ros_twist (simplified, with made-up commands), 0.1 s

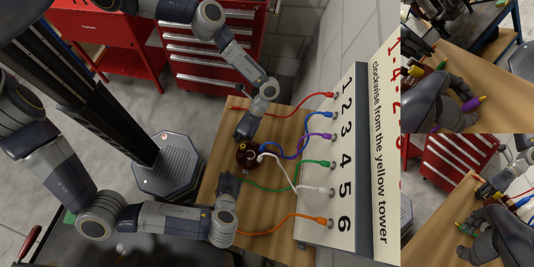R 498 -156 859, -10 8 -99, -4 100 8, 27, tips 15 26 125, 24 68 125, 6 68 126, -10 40 66, -21 39 60. L 516 88 815, -5 2 -100, 34 94 0, 27, tips 15 -25 125, 24 -68 125, 6 -68 125, -10 -40 66, -22 -39 59. Base. Camera 546 -274 1586, -24 37 -90, 95 30 -13

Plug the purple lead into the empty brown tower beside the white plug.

right_twist: {linear: {x: 0.000, y: 0.000, z: 0.000}, angular: {x: 0.00, y: 0.00, z: 0.00}}
right_gripper: {position: 0.027}
right_thumb: {thumb_x: 0.000, thumb_y: 0.000, thumb_z: 0.000}
right_index: {index_x: 0.000, index_y: 0.000, index_z: 0.000}
right_middle: {middle_x: 0.000, middle_y: 0.000, middle_z: 0.000}
right_ring: {ring_x: 0.000, ring_y: 0.000, ring_z: 0.000}
right_little: {little_x: 0.000, little_y: 0.000, little_z: 0.000}
left_twist: {linear: {x: 0.000, y: 0.000, z: 0.000}, angular: {x: 0.00, y: 0.00, z: 0.00}}
left_gripper: {position: 0.018}
left_thumb: {thumb_x: 0.000, thumb_y: -0.010, thumb_z: 0.000}
left_index: {index_x: 0.000, index_y: 0.010, index_z: 0.000}
left_middle: {middle_x: 0.000, middle_y: 0.000, middle_z: 0.000}
left_ring: {ring_x: 0.000, ring_y: 0.000, ring_z: 0.000}
left_little: {little_x: 0.000, little_y: 0.000, little_z: 0.000}
cmd_vel: {linear: {x: 0.000, y: 0.000}, angular: {z: 0.00}}
